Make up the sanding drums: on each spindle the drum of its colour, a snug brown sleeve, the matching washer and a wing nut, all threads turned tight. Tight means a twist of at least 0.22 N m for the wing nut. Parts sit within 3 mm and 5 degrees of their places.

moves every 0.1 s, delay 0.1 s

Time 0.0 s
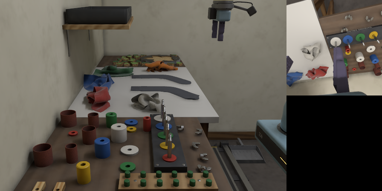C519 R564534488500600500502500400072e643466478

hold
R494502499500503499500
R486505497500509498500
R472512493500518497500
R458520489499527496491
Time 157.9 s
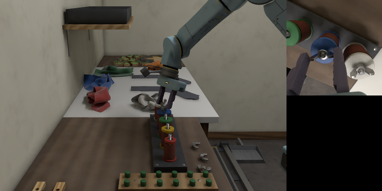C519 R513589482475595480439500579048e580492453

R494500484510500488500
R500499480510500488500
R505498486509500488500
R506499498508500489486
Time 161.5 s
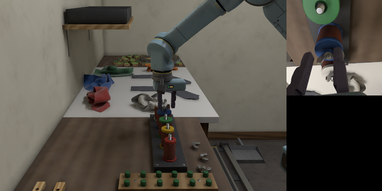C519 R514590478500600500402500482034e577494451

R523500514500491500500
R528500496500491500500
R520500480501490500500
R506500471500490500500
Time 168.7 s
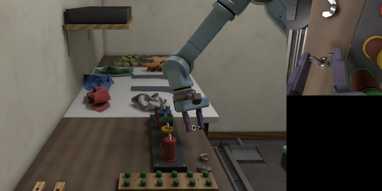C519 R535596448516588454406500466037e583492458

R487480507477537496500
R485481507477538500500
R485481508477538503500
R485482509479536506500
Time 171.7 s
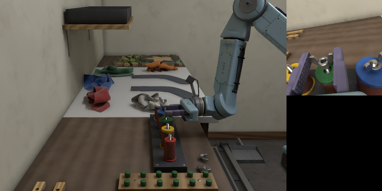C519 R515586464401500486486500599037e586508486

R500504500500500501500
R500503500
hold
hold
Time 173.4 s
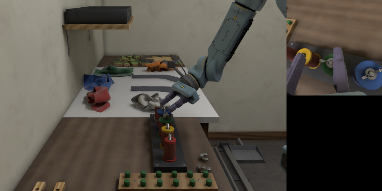C519 R514582462426557465457499590048e594484459

R499502497510492479500e489495468
R499502496511492479500e484498464
R500502497512493479500e483501465
R500503497513494479500
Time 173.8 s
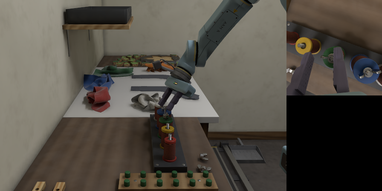C519 R514582461448579468447500585034e590483448

R500503496514495478500
R500504496517496476500
R500504496517497476500
R500503497514498480500
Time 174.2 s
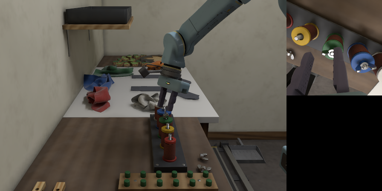C519 R513583459483598488440500580034e579488430

R501502499510499486500
R501501499
hold
R501500500500500500500
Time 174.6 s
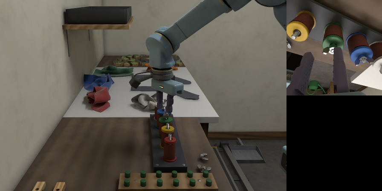C519 R514584459500600500439500579034e575491425

hold
R500502500
R500506500
R500509500
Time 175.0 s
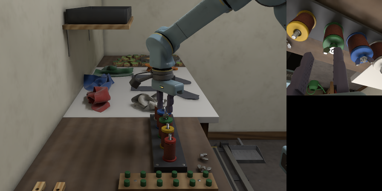C519 R514584459500600500438500579034e575491424

R501511502
R503510506500499500500
R510506513500497500500
R518502515500495500500
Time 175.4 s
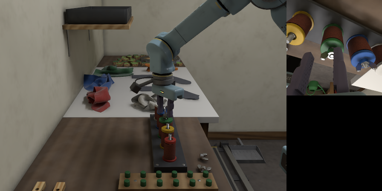C519 R515588460500600500437500578034e574492426

R523500507500495500500
R523500494500495499500
R514500481500495500500
R502500474500494500500
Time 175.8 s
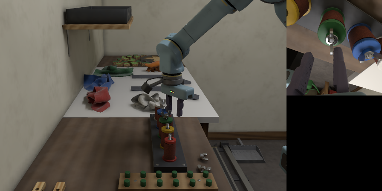C519 R523589462500600500432500573034e579487426

R486500476500494499500
R476500487500495499500
R474500502500495500500
R481500516500494501500
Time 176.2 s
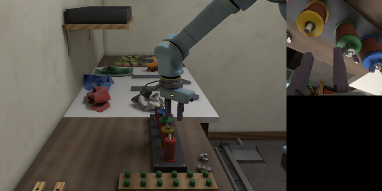C519 R517589454500600500426500567034e576490424

R494500525500494500500
R507500526500494500500
R520500518500495500500
R527500507500495500500
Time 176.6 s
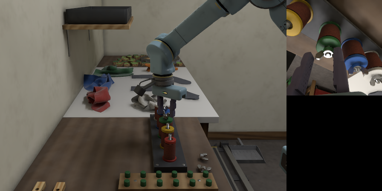C519 R516589463500600500420500560034e576490430

R523500490500495500500
R513501478500495500500
R498500473500494500500
R485500477500494500500
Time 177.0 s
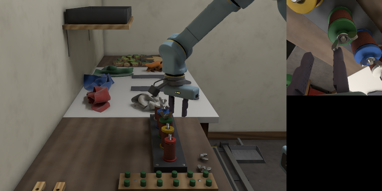C519 R524589460500600500416500555034e580487428

R476500489500494500500
R476500503500495500500
R483500518500495500500
R494501525500494500500
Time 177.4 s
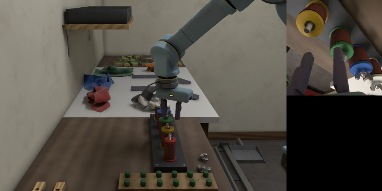C519 R516589455500600500412500548034e576490426

R510500526500494500500
R521500519500495500500
R526500504500495500500
R522501488500494500500
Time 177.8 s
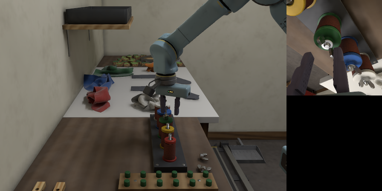C519 R519589464500600500408500540034e577490432

R511500476500494500500
R498500473500495500500
R484500478500495500500
R476500490500495500500
